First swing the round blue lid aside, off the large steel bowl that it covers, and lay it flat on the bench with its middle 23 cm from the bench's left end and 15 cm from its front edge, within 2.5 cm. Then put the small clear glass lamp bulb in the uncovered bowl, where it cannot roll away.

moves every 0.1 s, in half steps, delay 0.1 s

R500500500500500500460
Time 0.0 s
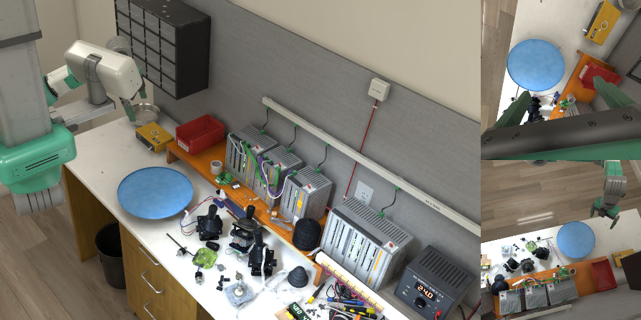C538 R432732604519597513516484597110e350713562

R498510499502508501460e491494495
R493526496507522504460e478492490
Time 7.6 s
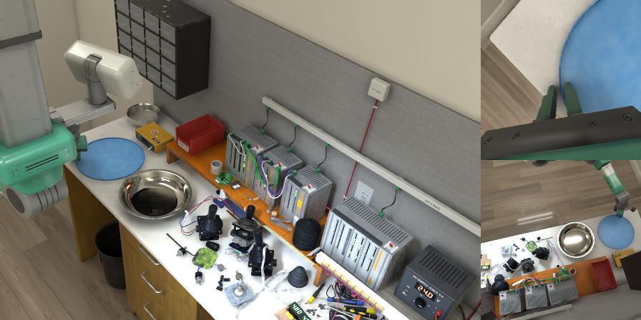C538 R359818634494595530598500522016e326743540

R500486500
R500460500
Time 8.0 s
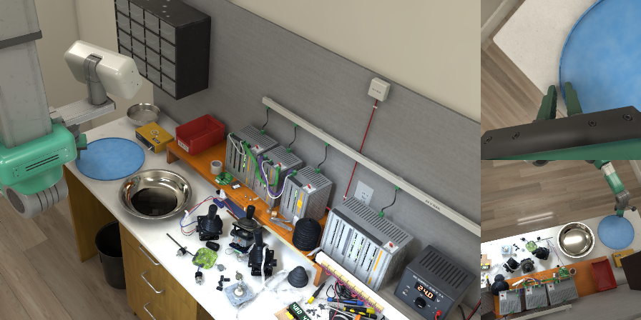C538 R359815634493595530598500522016e325741540

R555420476497514501500
R580442465497518501500
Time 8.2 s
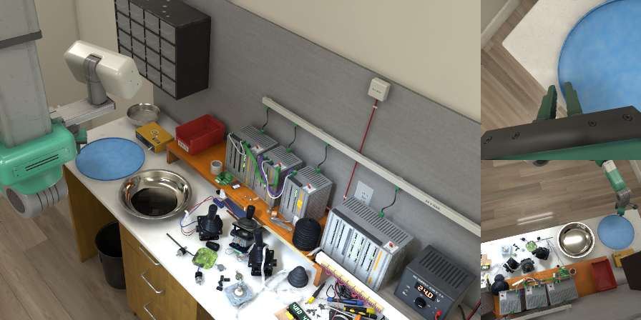C538 R361806633494595530598500520016e324737540

R595464455496522500500
R604474451496524500500
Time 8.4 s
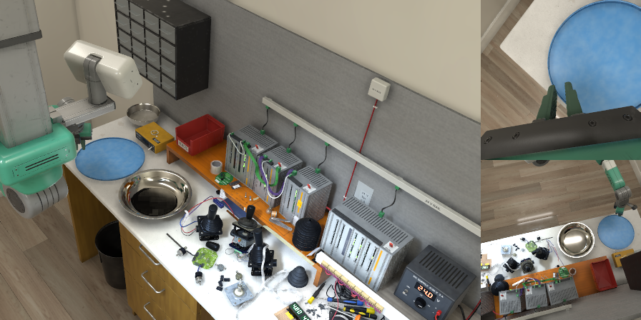C538 R369799629495595530599501513016e323734541

R604478451497524498500e515494518
R604480451497524498500e519498520
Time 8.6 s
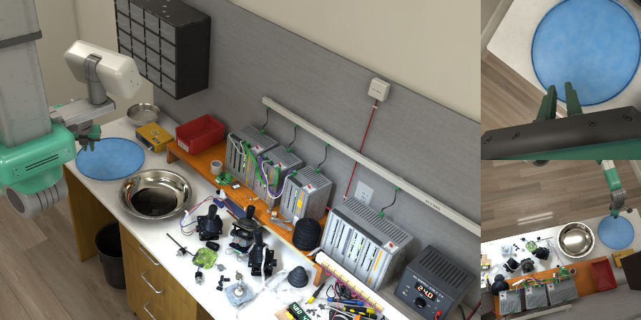C538 R380796624498596529600501505016e324732542

R604480451497526498500e526496527
R606478452498526499500e528496528
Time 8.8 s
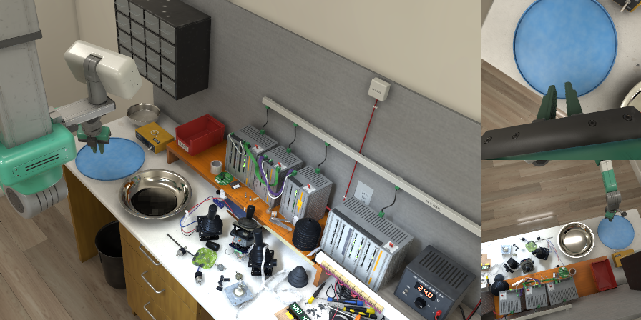C538 R390794618501596528600500496016e326731544

R606478452498524499500
R604480451498524499500
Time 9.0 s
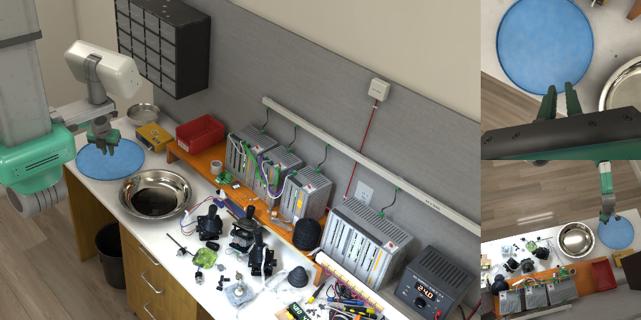C538 R401791613503596527599500487016e329731547

R603480453498524499500
R601478452498524499500
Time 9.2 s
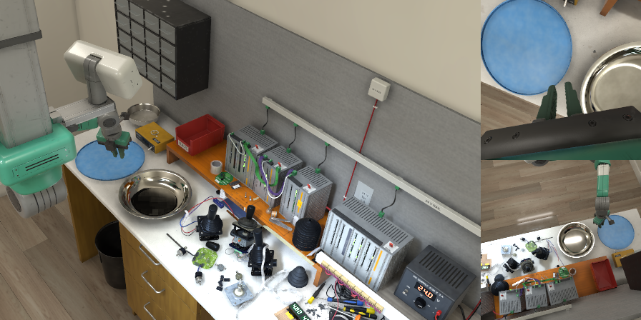C538 R412789608506596526598500478016e333730551

R602478450498524499500e553496537
R604478451499526497500e560500537
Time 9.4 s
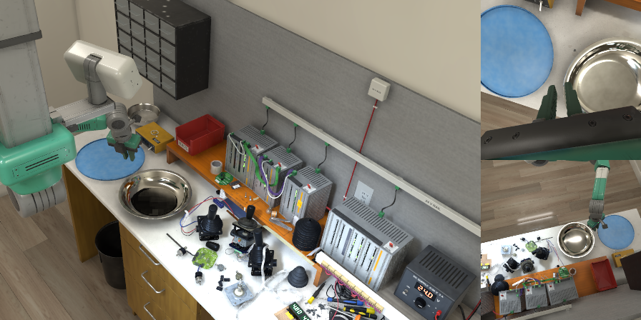C538 R423787603508596525595500470016e338728555

R604478451499526497500e561498535
R601480452499524497500
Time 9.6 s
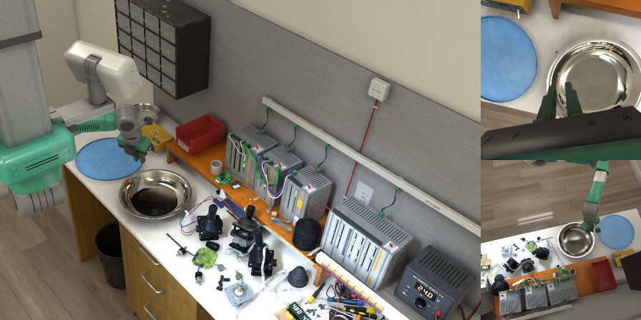C538 R434785597511596524592499461016e344728559

R604480451499524497500
R604478451501524498500
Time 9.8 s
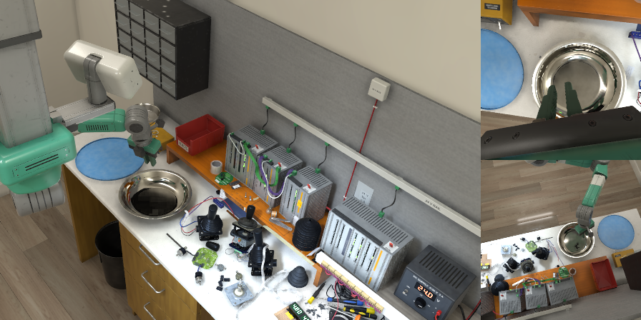C538 R444782592514596523588499453016e351727562

R603476453501524498500
R603478453502526497500e581496523
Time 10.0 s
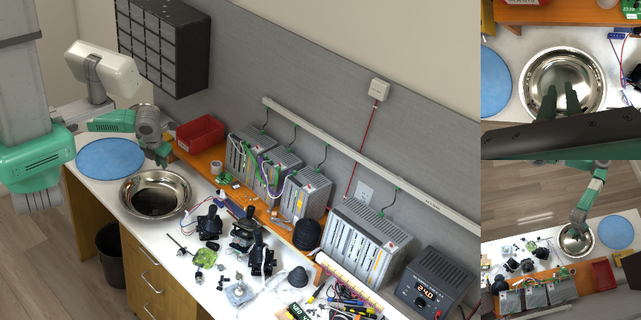C538 R455780587516596522584499445016e360726565

R604478451502526497500e586500519
R602478450502524497500
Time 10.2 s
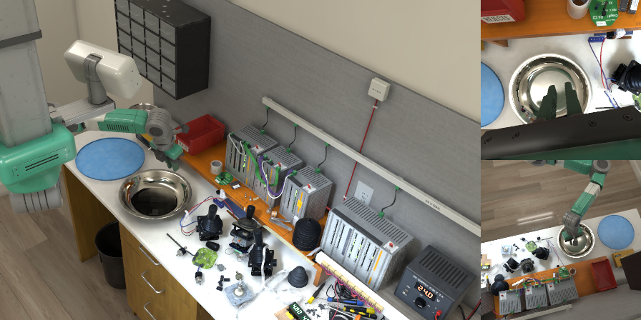C538 R466778582519596521578498438016e369725568

R603478453502524497500
R603478453504524498500
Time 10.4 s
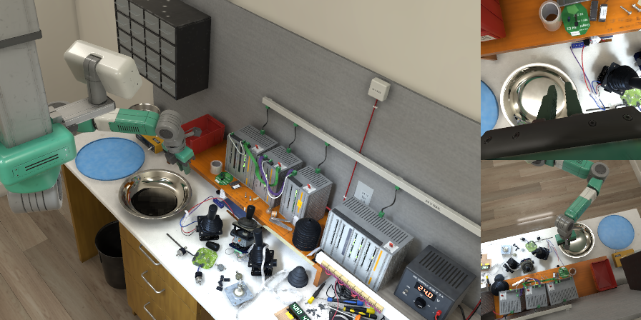C538 R477775576521596520573498431016e378724570

R601478452504524498500
R604476451505524496500
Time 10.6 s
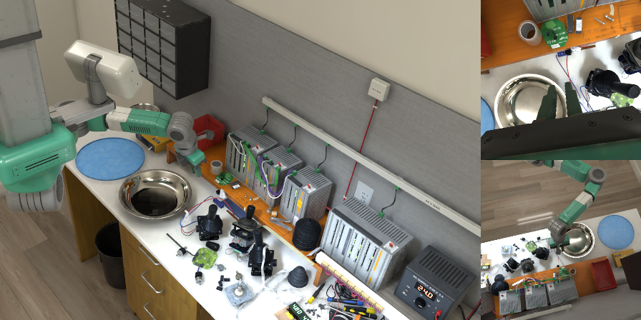C538 R487773571524595519566498425016e388722570

R601478452503524495500e588494491
R604480451505524496500e594496485
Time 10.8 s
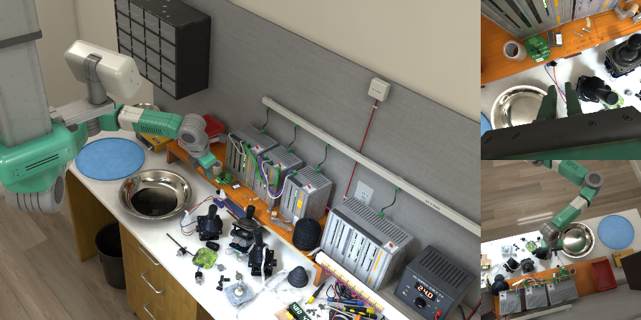C538 R498771566526595518559499420016e398720570

R606488452504520498500
R605500454504516498500
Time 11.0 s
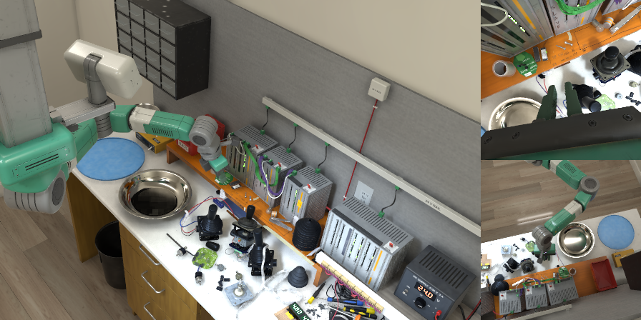C538 R509769560529594517552499415016e408720568

R603514458502512497500
R598528462502508497500
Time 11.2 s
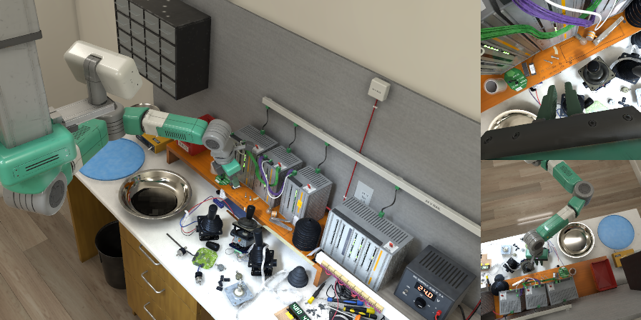C538 R520768555530594516547500412016e418719565

R584532470
R563530479
